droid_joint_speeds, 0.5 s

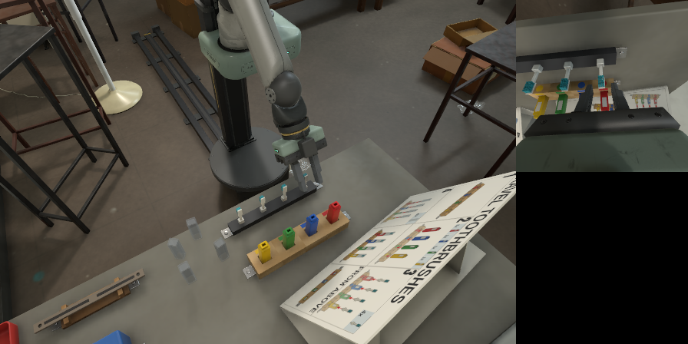R joints 34 42 24 101 -34 9 12, 667 -149 71, 54 0 -84, 0 100 0, 33. Torso joints 499. Camera 1018 -453 688, -56 27 -78, 50 87 -6

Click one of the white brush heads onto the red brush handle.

[-0.07, 0.04, -0.14, 0.10, -0.02, -0.11, 0.03, 0.70, 0.000]
